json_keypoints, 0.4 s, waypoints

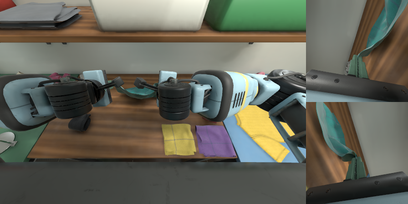R 506 -35 969, 82 6 -57, 57 -9 81, 2. L 507 170 970, 82 -5 -58, -58 -9 -81, 1. Base. Head 0 54. Camera 200 -1 1270, 58 0 -81, 0 -100 0
{"right": {"points": [407.4, -42.3, 1037.9, 499.2, -34.2, 960.4, 512.0, -36.1, 978.5]}, "left": {"points": [409.2, 176.0, 1039.3, 500.8, 169.0, 961.4, 513.2, 170.9, 978.7]}, "base": [0.0, 0.0, 0.000], "head": [0.002, 0.949]}

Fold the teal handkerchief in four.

{"right": {"points": [404.9, -41.3, 1039.0, 496.3, -33.2, 960.7, 510.3, -35.3, 980.7]}, "left": {"points": [406.3, 176.9, 1040.0, 498.5, 169.9, 962.9, 510.1, 171.6, 979.2]}, "base": [-68.5, 32.2, 0.000]}
